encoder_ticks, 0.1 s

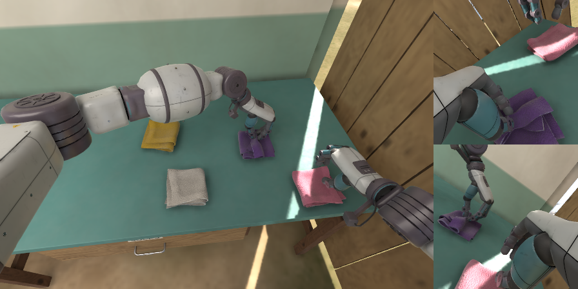R joints -18 50 14 142 10 -46 44, 479 -360 908, 40 0 -92, 92 0 40, 33, tips 21 31 153, 30 85 154, 6 85 155. L joints 92 13 -90 78 91 -50 -32, 690 -208 850, 0 2 -100, 0 100 2, 1, tips 23 -48 152, 31 -71 154, 6 -69 154. Torso joints 492. Base. Head -6 52. Camera 183 -7 1452, 62 -6 -78, -10 -99 0
1845,2615,2210,3663,2160,1524,2548,33,21,31,153,30,85,154,6,85,155,3098,2200,1027,2937,3081,1477,1689,1,23,-48,152,31,-71,154,6,-69,154,492,0,0,2048,1982,2636

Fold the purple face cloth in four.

1845,2615,2210,3663,2160,1524,2548,33,21,31,153,30,85,154,6,85,155,3098,2191,1028,2930,3079,1475,1691,26,21,-29,153,30,-88,155,6,-88,155,492,0,0,2048,1983,2635
